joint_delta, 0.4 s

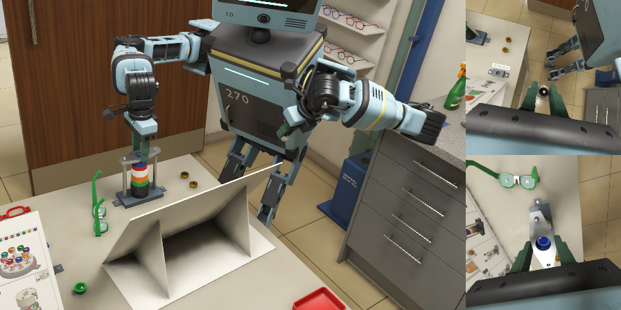R joints 122 15 -89 70 -84 96 -103, 583 -73 159, -1 0 -100, -37 -93 1, 43. L joints 138 75 -90 128 135 -85 126, 316 237 242, -20 -49 -85, -93 36 1, 23. Torso joints 421. Base. Camera 1400 677 888, -74 -41 -54, -55 83 12

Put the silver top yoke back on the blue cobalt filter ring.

R495501498505501499508488 L501501501500500500500491
